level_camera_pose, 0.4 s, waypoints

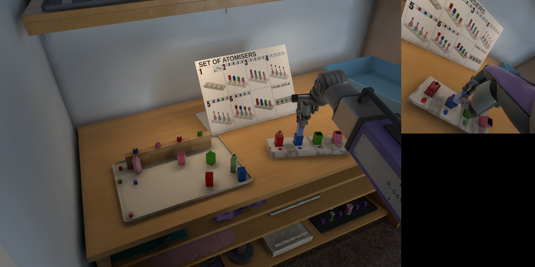R 324 543 825, -1 100 2, 2 -2 100, 13, tips 15 33 122, 23 60 122, 6 61 123, -8 28 64, -17 31 56. Base. Camera 1466, -3 57 82, 100 5 0
R581636456499600502502498600013t500500500i500500500m500500500r500500500l500500500 B500500500

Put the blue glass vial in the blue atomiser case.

R581639456499600502502498600000t501515494i499493498m500491496r500500499l501500501
